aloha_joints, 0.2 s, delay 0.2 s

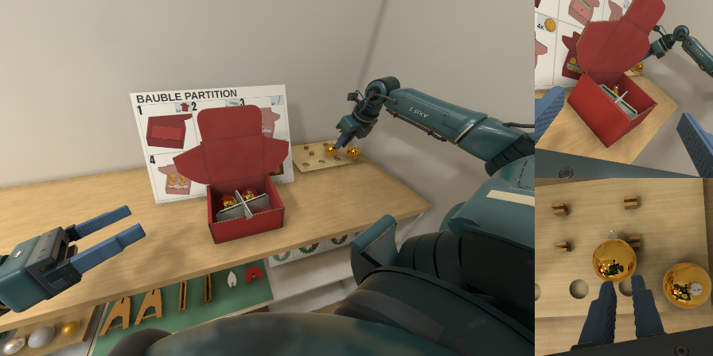R joints 117 92 -108 90 -94 77 7, 432 -582 896, 37 -6 -93, -15 -99 1, 17. L joints 14 27 -9 131 -90 61 -12, 381 47 964, 24 -97 -7, -90 -25 35, 110. Torso joints 269. Base. Camera 100 -47 1208, 65 -43 -63, -55 -84 0
[0.249, 0.466, -0.165, 2.288, -1.569, 1.063, -0.210, 1.00, 2.035, 1.608, -1.878, 1.574, -1.639, 1.347, 0.119, 0.15, 0.269, 0.000, 0.000, 0.000]

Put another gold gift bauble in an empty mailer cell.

[0.249, 0.466, -0.165, 2.288, -1.569, 1.063, -0.210, 1.00, 2.012, 1.532, -1.859, 1.420, -1.495, 1.385, -0.261, 0.57, 0.269, 0.000, 0.000, 0.000]
